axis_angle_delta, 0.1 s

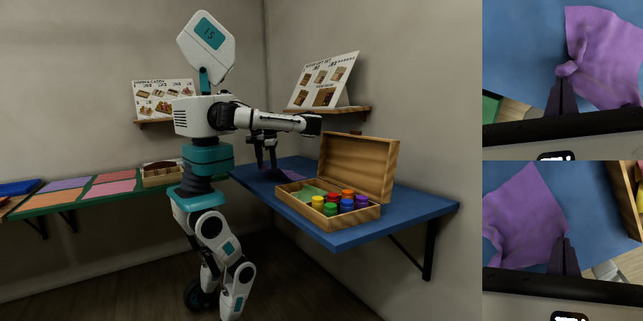R 363 -101 880, 8 -2 -100, -71 -70 -5, 2. L 388 64 880, 7 -1 -100, 40 -92 4, 2. Base. Camera -398 -1081 1234, 49 84 -23, 85 -51 -8

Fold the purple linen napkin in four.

right position: -2.7 0.0 -1.2; rotation: 0.03 1.00 0.00 2.9; gripper: 0.0
left position: -2.6 0.2 -1.2; rotation: 0.27 0.96 0.00 2.8; gripper: 0.0
base: 0.0 0.0 0.0
